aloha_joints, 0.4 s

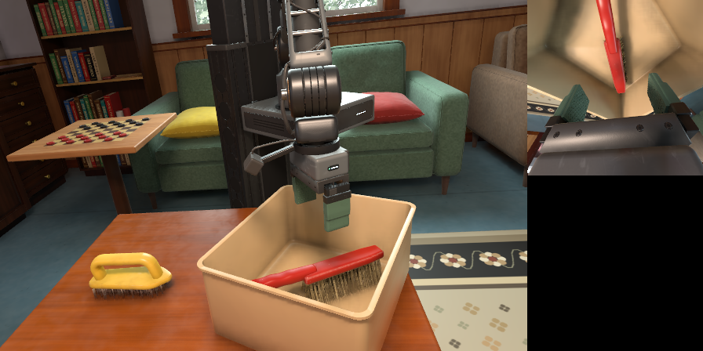R joints 43 54 73 0 53 -114, 474 -383 182, 0 1 -100, -94 33 0, 94. Torso joints 400. Camera 847 -780 477, -73 56 -39, 64 76 -10
[0.749, 0.944, 1.275, 0.007, 0.925, -1.988, 1.00, 0.400]

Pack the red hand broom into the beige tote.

[0.749, 0.875, 1.274, 0.007, 0.998, -1.988, 1.00, 0.400]
